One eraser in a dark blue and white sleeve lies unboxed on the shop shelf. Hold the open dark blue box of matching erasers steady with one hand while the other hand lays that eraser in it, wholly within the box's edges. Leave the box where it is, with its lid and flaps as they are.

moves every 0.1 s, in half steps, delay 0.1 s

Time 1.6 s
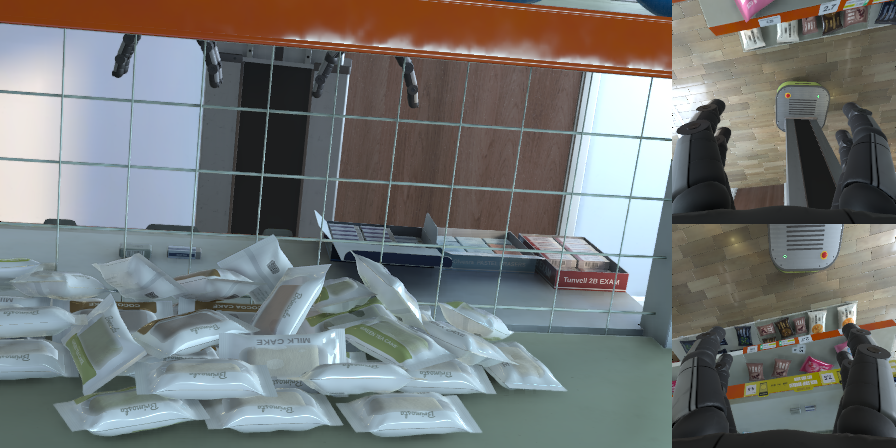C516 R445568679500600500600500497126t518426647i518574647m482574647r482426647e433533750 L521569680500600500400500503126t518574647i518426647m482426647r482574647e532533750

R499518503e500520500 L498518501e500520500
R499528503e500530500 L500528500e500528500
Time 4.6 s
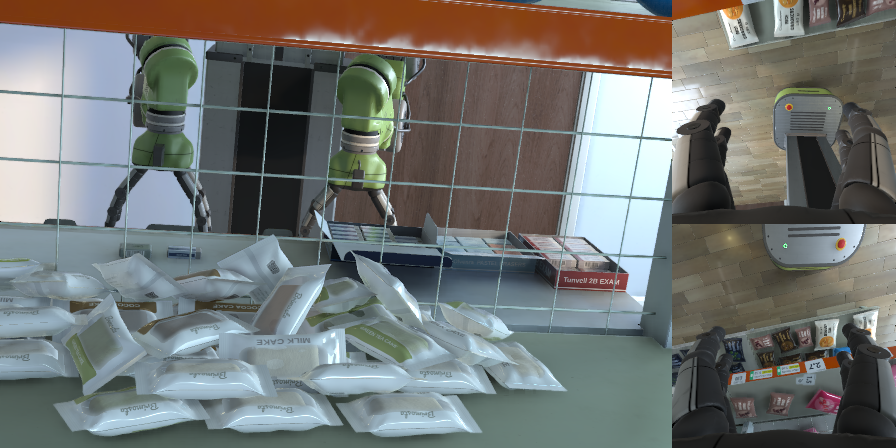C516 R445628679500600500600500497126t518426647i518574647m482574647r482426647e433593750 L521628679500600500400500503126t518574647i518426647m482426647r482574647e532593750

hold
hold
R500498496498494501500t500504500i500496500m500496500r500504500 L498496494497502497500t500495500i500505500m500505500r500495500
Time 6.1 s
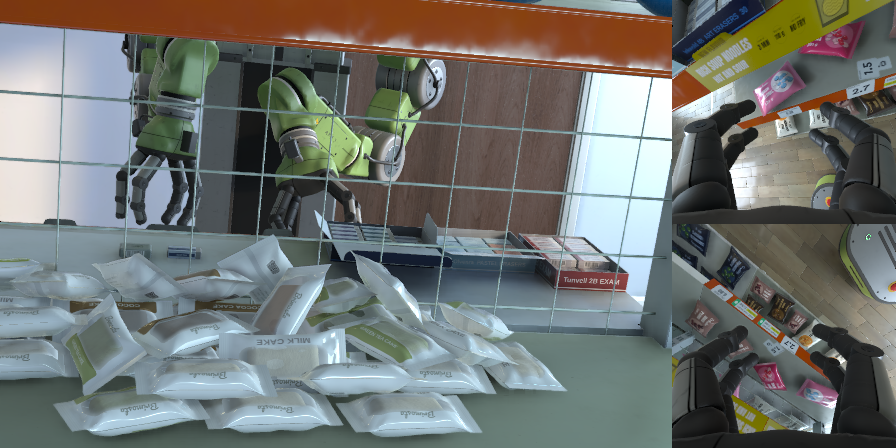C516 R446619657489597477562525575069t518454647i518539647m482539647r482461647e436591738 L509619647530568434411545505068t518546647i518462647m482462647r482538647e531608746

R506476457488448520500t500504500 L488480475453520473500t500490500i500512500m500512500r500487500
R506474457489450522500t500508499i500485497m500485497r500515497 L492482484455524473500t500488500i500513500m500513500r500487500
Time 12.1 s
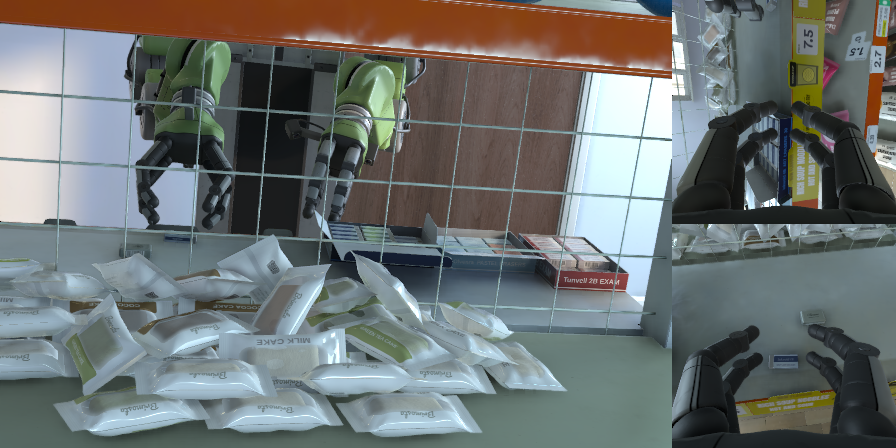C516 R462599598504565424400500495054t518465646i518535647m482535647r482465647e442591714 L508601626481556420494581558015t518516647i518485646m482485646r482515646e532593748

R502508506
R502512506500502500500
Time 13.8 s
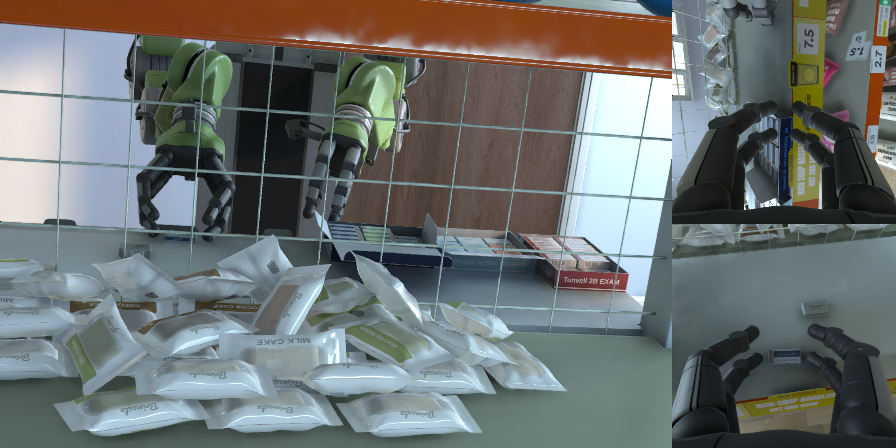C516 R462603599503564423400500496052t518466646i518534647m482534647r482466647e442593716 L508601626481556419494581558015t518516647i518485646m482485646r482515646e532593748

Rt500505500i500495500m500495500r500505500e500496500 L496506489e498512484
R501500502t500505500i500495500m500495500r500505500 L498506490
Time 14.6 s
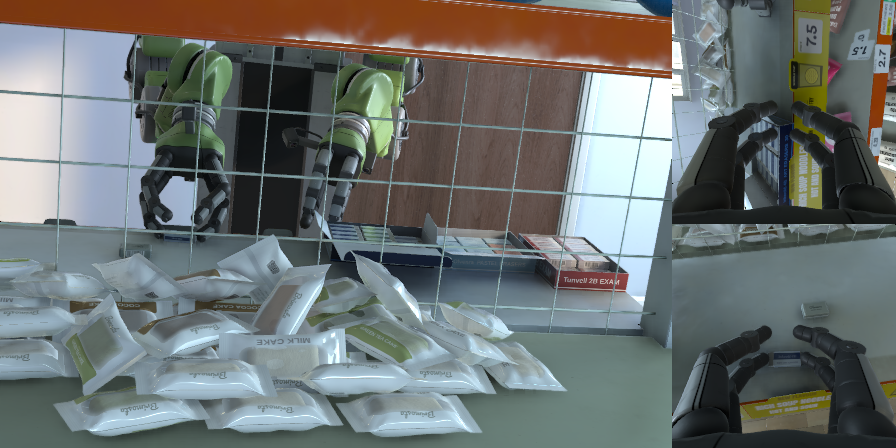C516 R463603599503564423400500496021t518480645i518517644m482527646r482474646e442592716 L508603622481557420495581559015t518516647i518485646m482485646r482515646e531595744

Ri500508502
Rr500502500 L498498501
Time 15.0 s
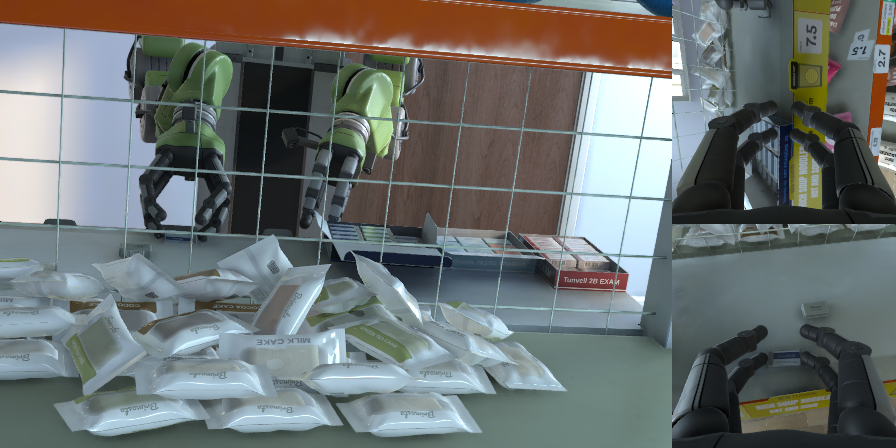C516 R463603599503564423400500496035t518475646i518526646m482528647r482472647e442592716 L508603622481557420495581559015t518516647i518485646m482485646r482515646e531595743

hold
R500498500m500497499r500504499 Lt500497500i500502500m500502500r500498500
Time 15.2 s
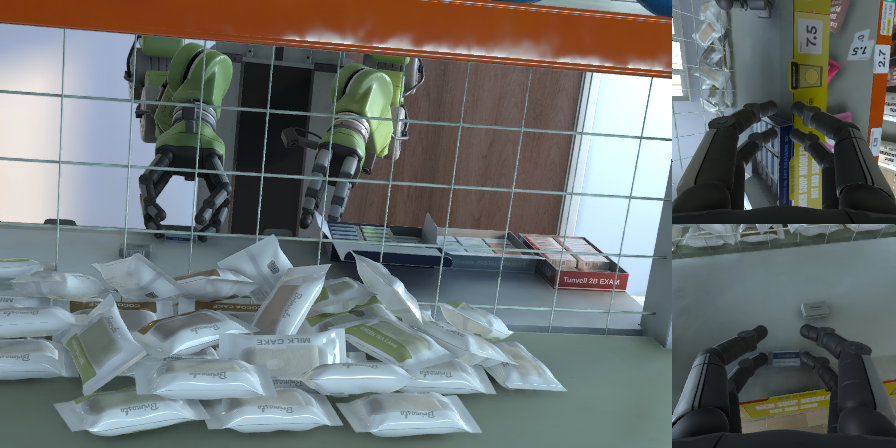C516 R462603599503564423400500496035t518475646i518526646m482527647r482472647e442592716 L507603622481557420495581559015t518516647i518485646m482485646r482515646e531595743

R501490502496500500500 Lt500495500i500504500m500504500r500496500
R503482501491498499500m500496499r500505499 L498500501497500499500t500495500i500504500m500505500r500496500
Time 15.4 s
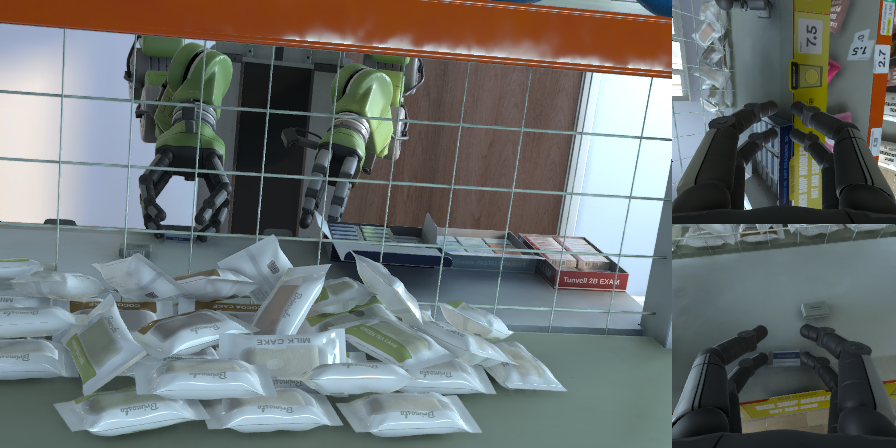C516 R463603599503564423400500496035t518475646i518526646m482527647r482472647e442592716 L507603622481557420495581559013t518514647i518485646m482486646r482515646e531595743

R510472498483496500500 Lt500495500i500504500m500505500r500496500
R517464493474496500500 L498500501500500500500t500495500i500504500m500499500r500496500
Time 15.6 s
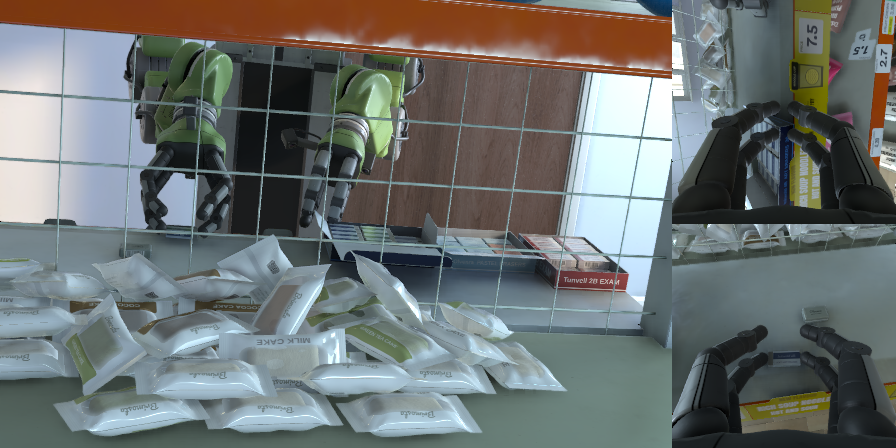C516 R463601598504560420400500495035t518475646i518526646m482527647r482472647e442593717 L507604622481556419495581558006t518511647i518488646m482488647r482512646e531596743

R527462487465494499500r500505499 Lt500495500i500504500m500499500r500501500
R536464483459492499500m500495499 Lt500496500i500505500r500501500
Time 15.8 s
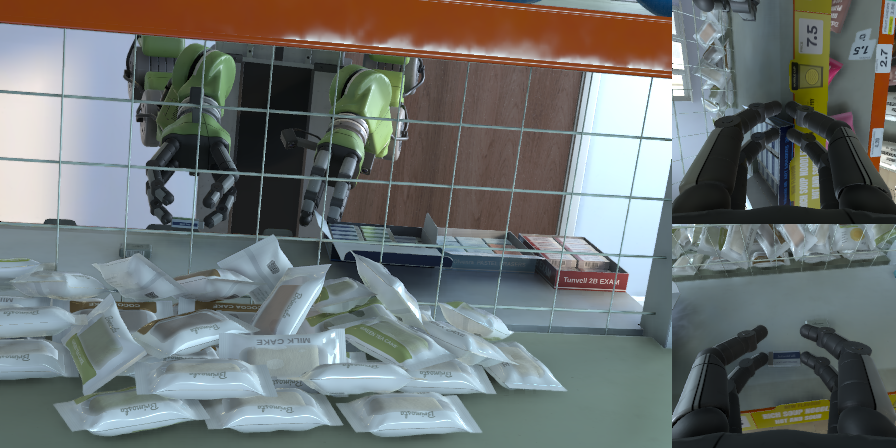C516 R465596597505551414400500494035t518475646i518526646m482527647r482472647e442594718 L507604622481557420495581558001t518507647i518490646m482487647r482511647e531596743

R543468483456494498500r500506499 Li500505500r500501500
R545470484454494499500 Lt500498499i500502499m500504499r500497499
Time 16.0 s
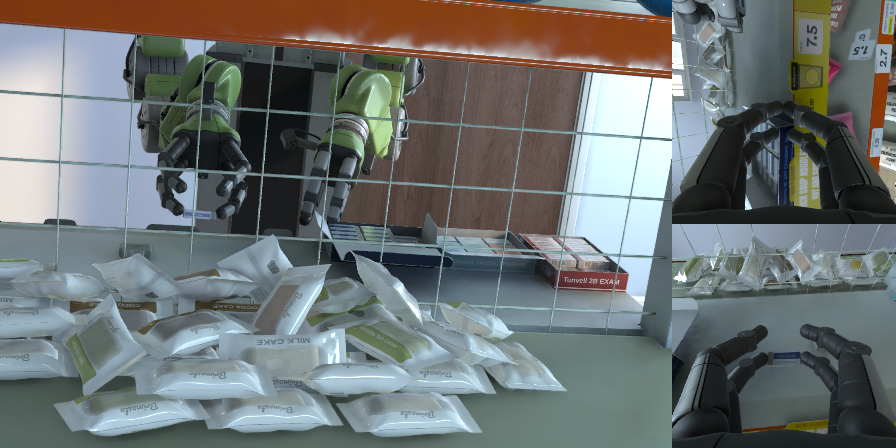C516 R470592595508537408400499491035t518475646i518526646m482527647r482473647e443597720 L507604622481557420495581558000t518506647i518492647m482486647r482512647e531596743

R547476483454492499500 L499498503t500496498i500504498m500507498r500494498
R550480485454490497500m500494499r500506499 Li500504497
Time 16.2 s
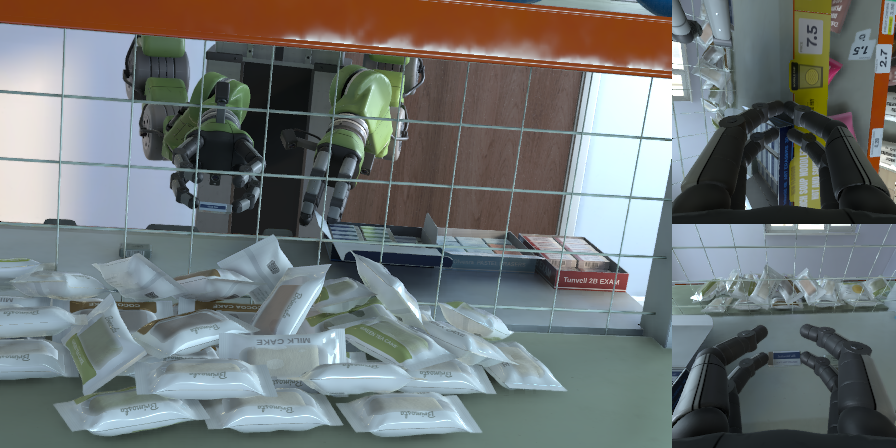C516 R474590593509526404401498490035t518475646i518526646m482527647r482473647e443601721 L507604622481557420495581558000t518506647i518492647m482487647r482512647e531596743

R551486488456484498500 Lt500496498i500505498m500506498r500494498
R554488489460480501500r500507499
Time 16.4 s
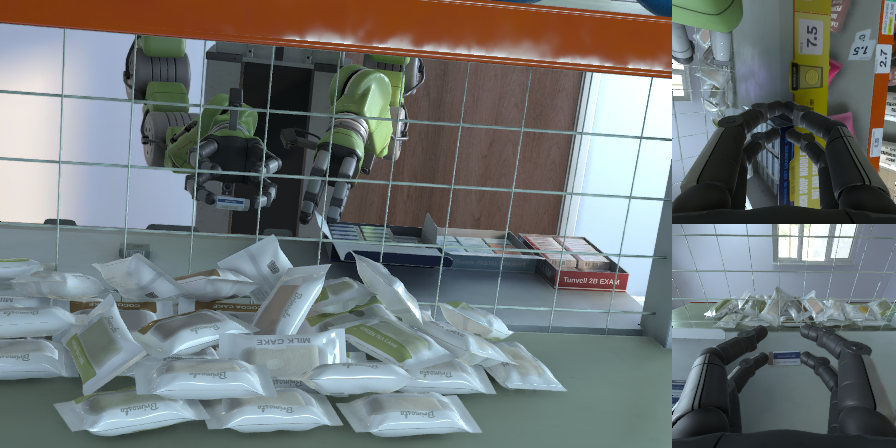C516 R481587591514505401401496485035t518475646i518526646m482527647r482473647e444604722 L507603622481557420495581558000t518505647i518492646m482488647r482510646e531596743

R554492489465474503500
R552494490470470505500m500493498 Le499518492
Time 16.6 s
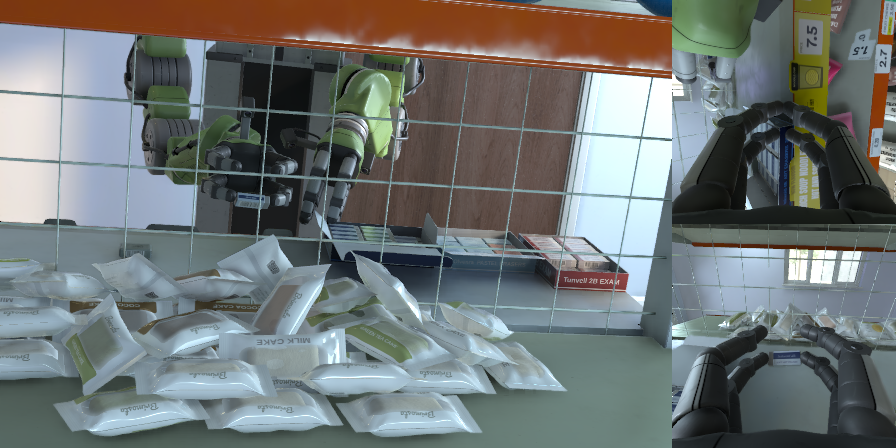C516 R487585589523491403403493478035t518475646i518526646m482527647r482473647e445607721 L507603622481557420495581558000t518505646i518492646m482488647r482510646e531596743

R536496492481476506500
R521494498489482504500
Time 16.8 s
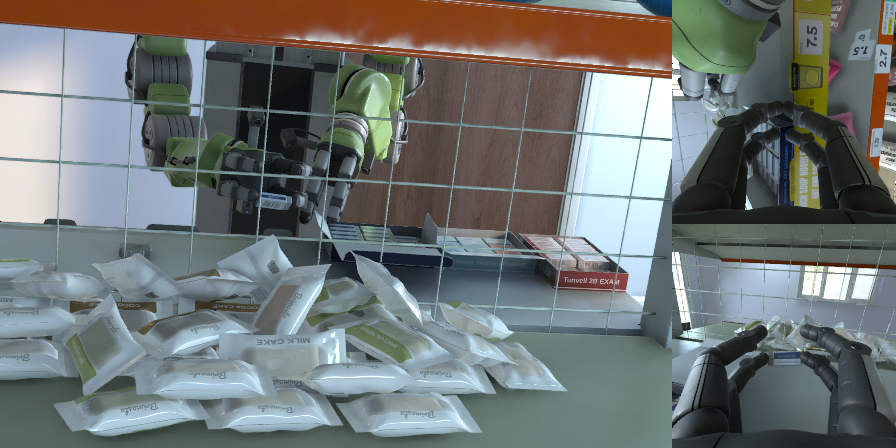C516 R492584588533483407406488469035t518475646i518526646m482527647r482473647e445605719 L507603622481557420495581558000t518505646i518492646m482488647r482509646e531597743

R519498503493484505500
R520496503494484507500m500493498r500508498
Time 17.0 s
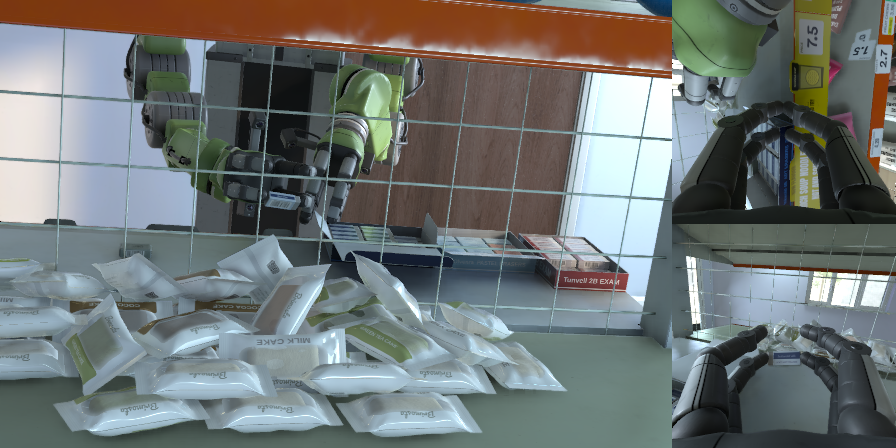C516 R495584588539480410408485464035t518475646i518526646m482527647r482473647e445594718 L507603622481557420495581558000t518505646i518492646m482488647r482509646e531598742

R523498499497482508500 Lt500497499i500504498r500497499
R533496498498474512500m500492498e501460470 Le500502500
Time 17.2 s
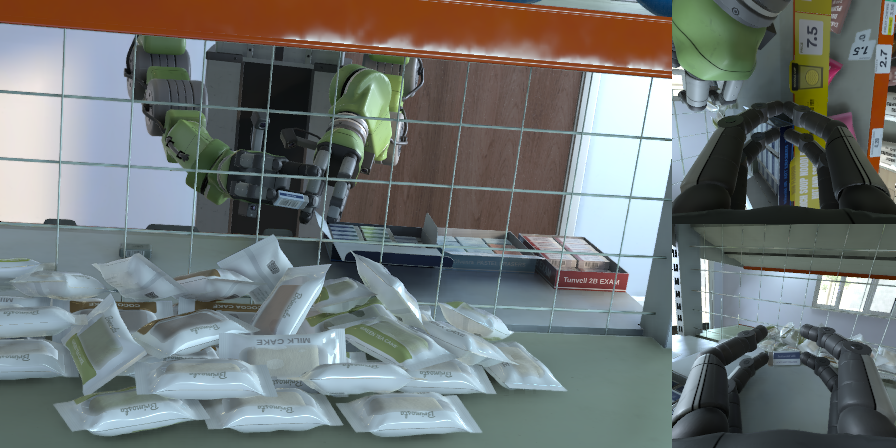C516 R497584588545480413411482458035t518475646i518526646m482527646r482473647e445589716 L507603622481557420495581558000t518505646i518492646m482488647r482508645e531598742

R543498500500466517500m500492499
R546500503506462521500e499450460 Le499502498
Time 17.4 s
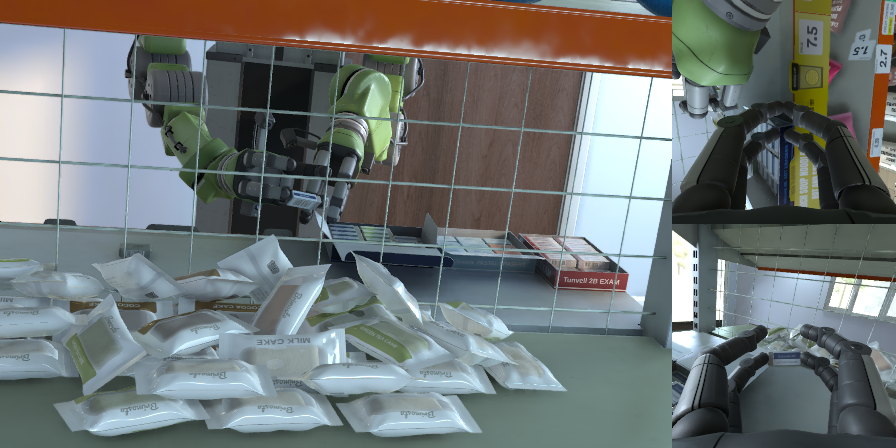C516 R500583588552481417415479452035t518475646i518526646m482527646r482473647e445585713 L507603622481557420495581558000t518505647i518492646m482488647r482508645e531598742

R547498505512462525500e500462461
R547500509516466528500m500491498r500508497e501470465
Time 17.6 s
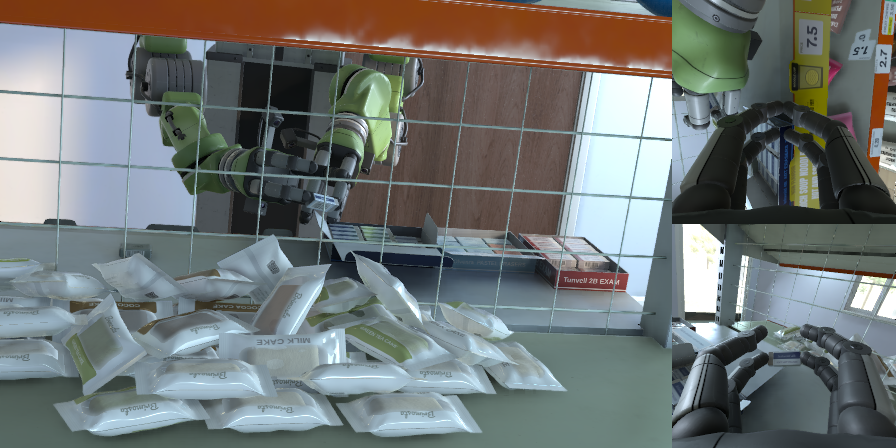C516 R507584589567489427427473437035t518475646i518526646m482527647r482473647e445579709 L507603622481557420495581558000t518505647i518492646m482488647r482508645e531598742

R544502513520468529500r500509497e506470465
R541502516523470530500e508468467
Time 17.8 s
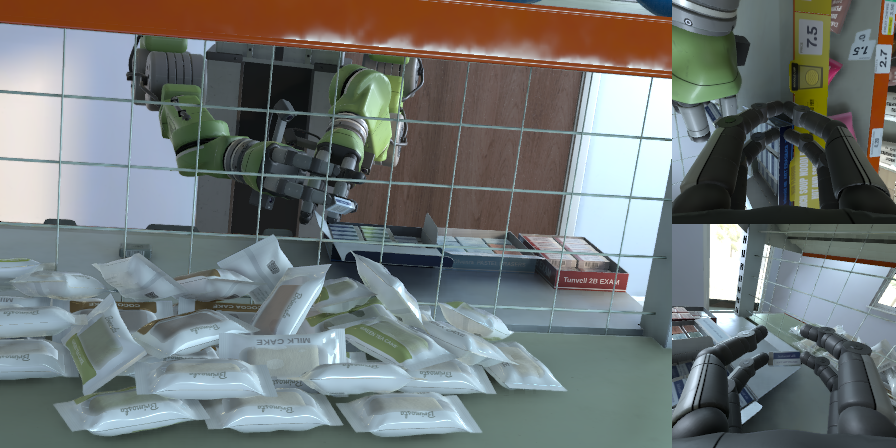C516 R513585590576501435439470427035t518475646i518526646m482527647r482473647e445576705 L507603622481557420495581558000t518505647i518492646m482488647r482508645e531598742

R540504519525472531500e512466465 Lt500498498
R539506523527474530500e517466461 Le500496500
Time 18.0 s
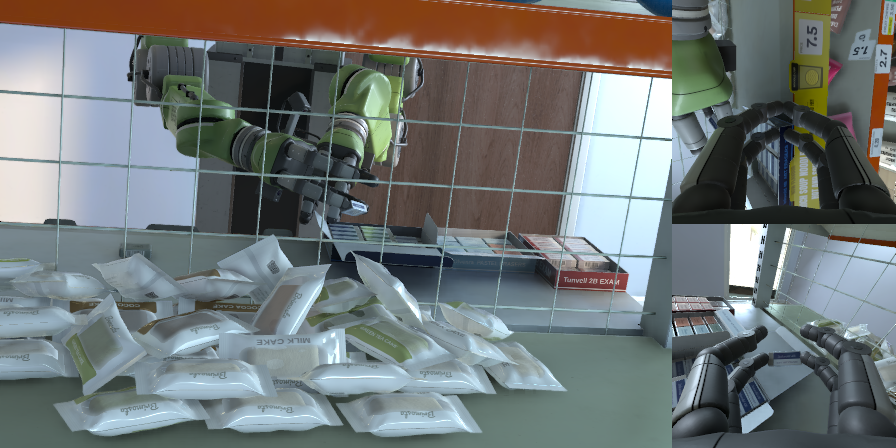C516 R518585592582515445451470418035t518475646i518526646m482527647r482473646e446573702 L507603622481557420495581558000t518505647i518492646m482488647r482508645e531598742

R537506524529474529500m500490498e520464458
R536506525530476527500r500509498e522460453
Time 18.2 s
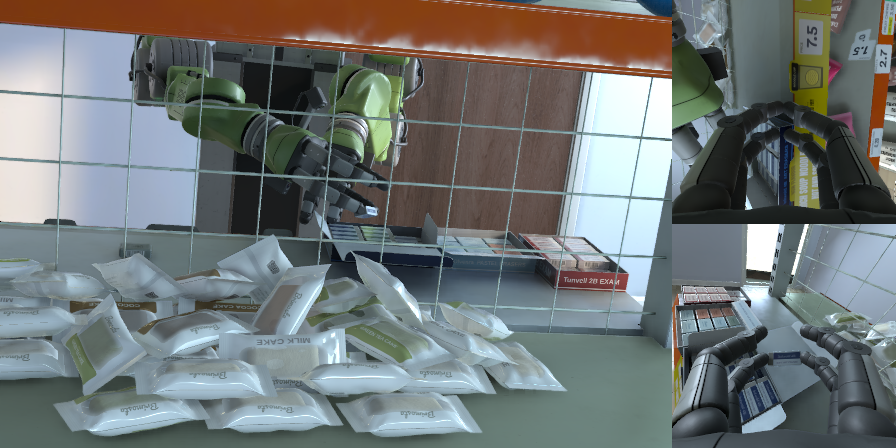C516 R522587594585529455462474411035t518475646i518526646m482527647r482473646e448570698 L507603622482557420495581558000t518505646i518492646m482488647r482508645e531598742

R534508527529476525500e526460451
R534510532525472525500m500490497e527464448 Le500494500
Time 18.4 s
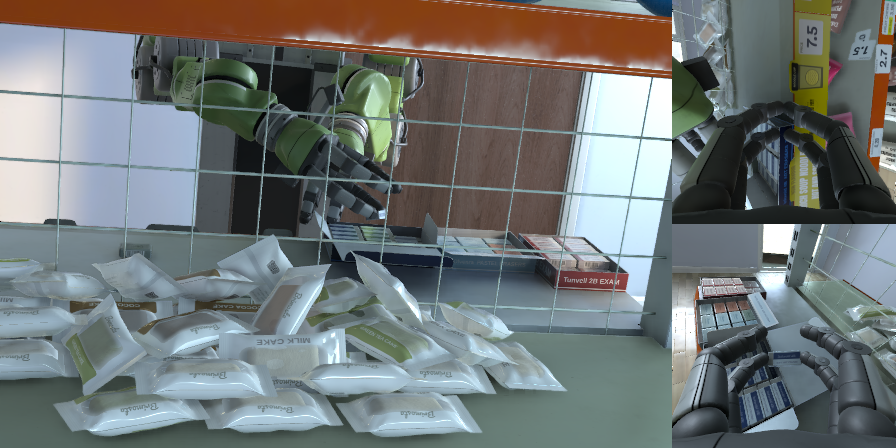C516 R526588597585542467473481406035t518475646i518526646m482527647r482473646e450566693 L507603622481557420495581558000t518505646i518493646m482488647r482508645e531598742

R534514536522468523500e531464447
R531512535521470522500e532462451 Le499498498
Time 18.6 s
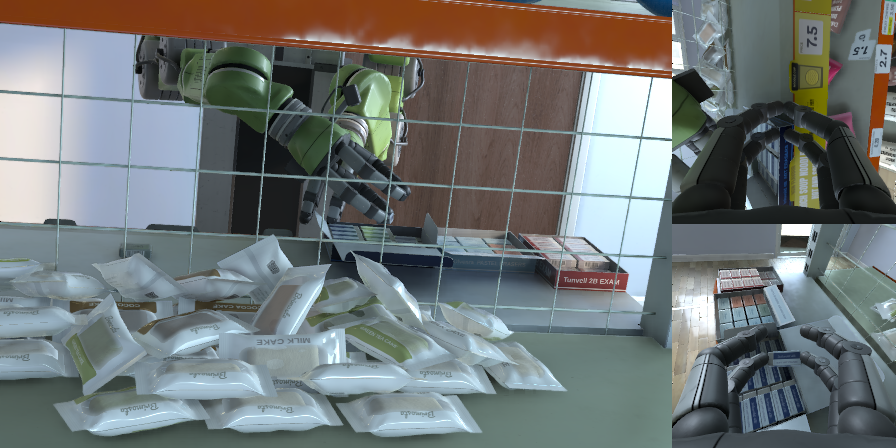C516 R529590600584550477482486403035t518475646i518526646m482527647r482473646e453562688 L507603622481557420495581558000t518505646i518493646m482488647r482508645e531598742

R527510530518474519500m500490497e530462456 Le499498498
R521506526511478513500r500510498e525470466 Le500496500
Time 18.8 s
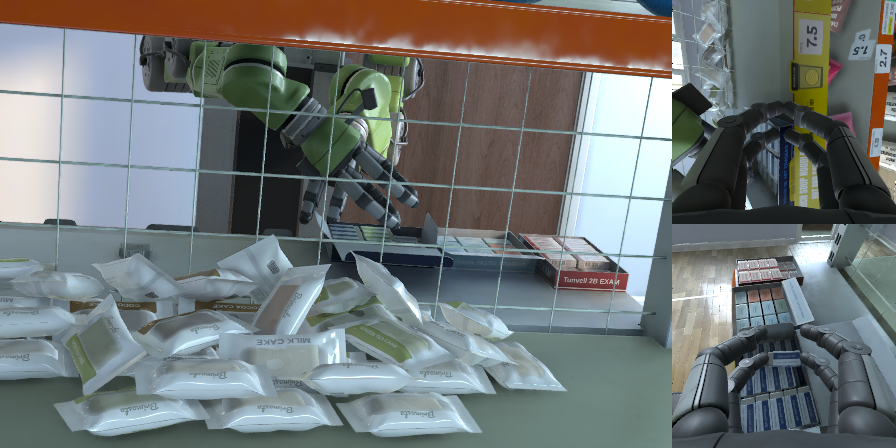C516 R533592605580559494496495400035t518475646i518526646m482527647r482473646e456558683 L507603622482557420495581558000t518505646i518493646m482488647r482508645e531598742

R516506524508482510500
R508504516504488505500
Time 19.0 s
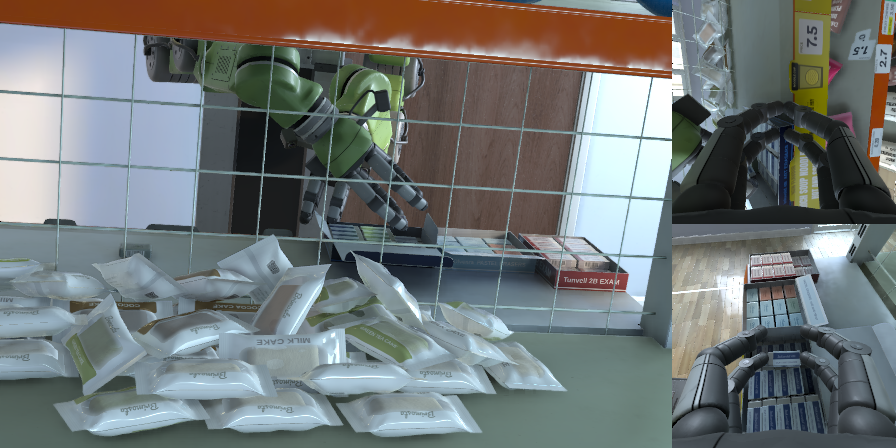C516 R535593608578563503504499400035t518475646i518526646m482527646r482473647e459555679 L507603622481557420495581558000t518505646i518493646m482488647r482508645e531597743

R504502509501494502500m500490498 Li500503499
R500502506r500511498
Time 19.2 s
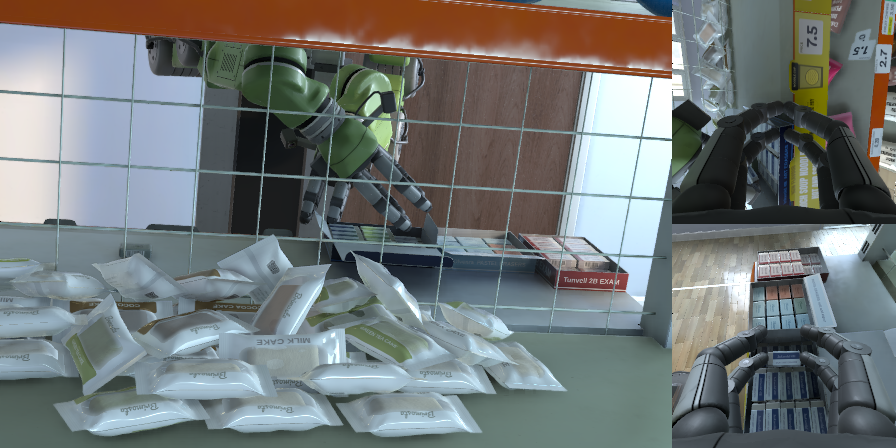C516 R536594609577564506508500400035t518475646i518526646m482526646r482473647e461552677 L507603622481557420495581558000t518505646i518493646m482488647r482508645e531597743

R500498504498498501500
R499498503
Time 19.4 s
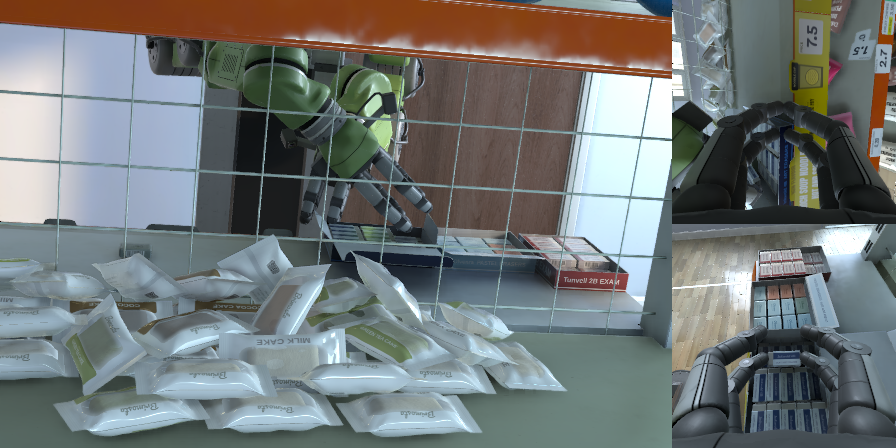C516 R536594609576564507509500400035t518475646i518526646m482527647r482473647e461552677 L507603622481557420495581558000t518505646i518492646m482488647r482508645e531597743

R499496503500500500500m500489497
R499498503r500511497
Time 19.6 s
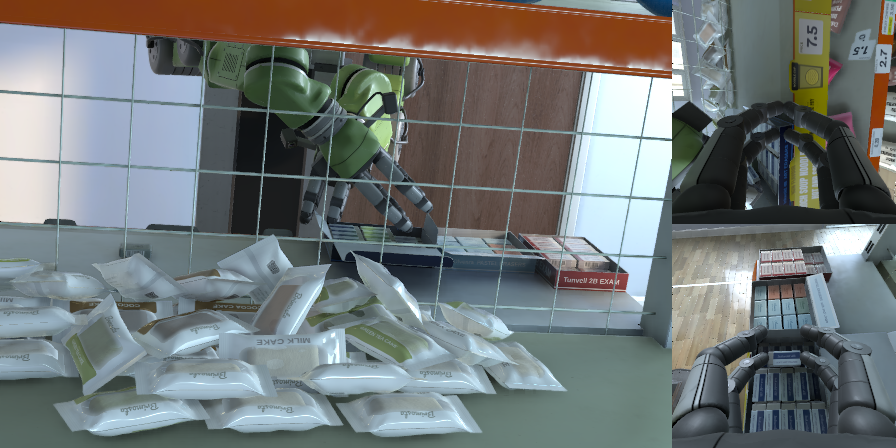C516 R537594609576564507509500400035t518475646i518526646m482527647r482473647e461552677 L507603622481557420495581558000t518505646i518492646m482488647r482508645e531597743

hold
hold
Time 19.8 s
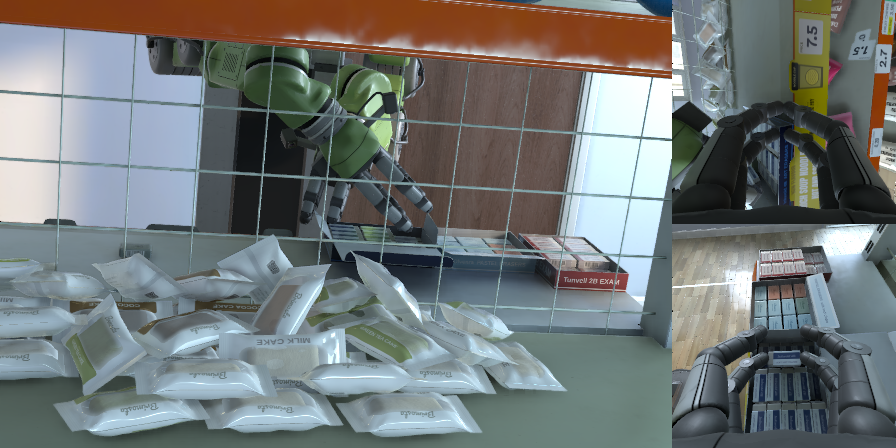C516 R537594609576564507509500400035t518475646i518526646m482527647r482473647e461552677 L507603622481557420495581558000t518505646i518492646m482488647r482508645e531597743

R501502502m500488497
R503508501
R505512502
